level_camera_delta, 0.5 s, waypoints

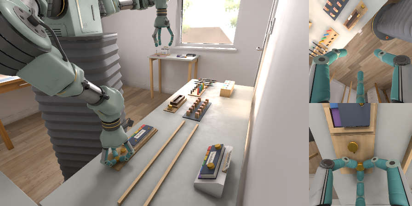R -149 450 461, 0 100 0, 46 0 -89, 16, tips 0 -17 132, 14 7 131, -13 7 132. L 43 106 1058, 1 100 0, -71 1 -70, 75, tips 0 46 146, 39 -23 146, -39 -23 146. Base. Camera 460, -1 43 90, 100 3 0

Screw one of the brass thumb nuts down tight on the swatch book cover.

R506462509500486500485t500503498i494497496m506497496 L500500500500500500499t500500500i501500500m499500500 B500500500
